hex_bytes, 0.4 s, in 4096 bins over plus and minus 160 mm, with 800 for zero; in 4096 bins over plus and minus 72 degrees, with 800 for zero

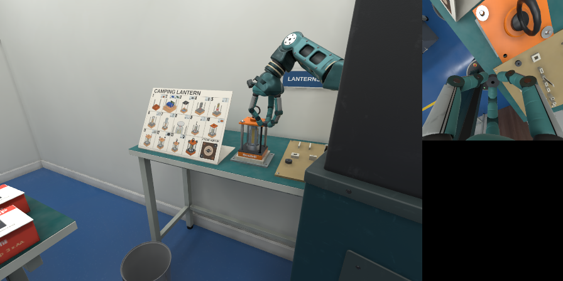R 182 195 683, 0 100 0, 100 0 0, 20, tips 0 -18 152, 16 9 152, -16 9 152. Base. Camera 370, -1 35 94, 100 2 0

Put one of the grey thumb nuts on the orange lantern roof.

8F15A46D48017FB645F60800800800800800800800800800800800800
